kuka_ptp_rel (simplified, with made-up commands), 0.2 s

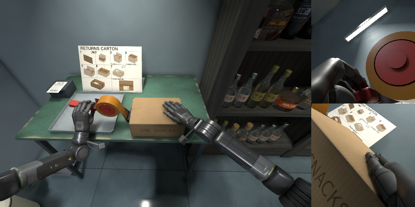R joints 39 34 -54 98 27 -32 23, 549 -58 807, 37 27 -89, 72 52 46, 28, tips 49 105 74, 27 143 97, 4 153 102, -17 145 97, -40 123 85. L joints 33 53 -68 80 -97 -72 155, 562 349 888, 100 -1 -4, -4 0 -100, 17, tips 12 -28 125, 21 -58 124, 4 -61 125, -13 -64 121, -27 -65 109. Torso joints 270. Base. Head 3 41. Camera 104 7 1364, 72 4 -69, 6 -100 0

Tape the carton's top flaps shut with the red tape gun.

R: GRIP(24.3)
R: SET_middle({middle_x -0.9, middle_y 1.1, middle_z -2.1})
L: PTP_REL {A1 -0.05, A2 -0.06, A3 0.08, A4 0.00, A5 0.12, A6 -0.11, A7 -0.01}
L: GRIP(1.2)
